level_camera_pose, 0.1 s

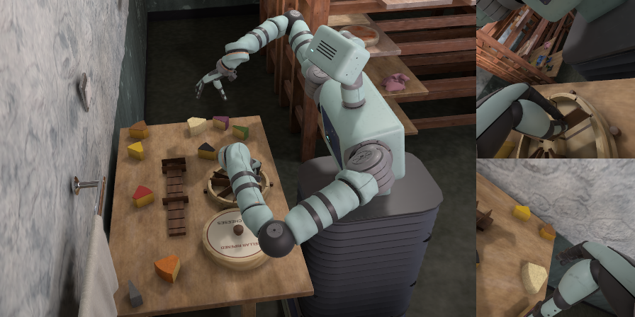R -114 902 1492, 0 100 0, -98 0 21, 81, tips 13 -10 103, 18 89 104, 3 90 105. L 28 1010 1145, -1 100 5, -47 4 -88, 0, tips 13 -33 105, 15 -44 106, 5 -37 55. Base. Camera 1098, -1 62 78, 100 2 0
R471725623500600500402500521081t500500500i500500500m500500500 L507752536499600505453504412000t500500500i500500500m500500500 B500500500

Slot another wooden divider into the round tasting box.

L507753536499600505453504412000t502491497i501509497
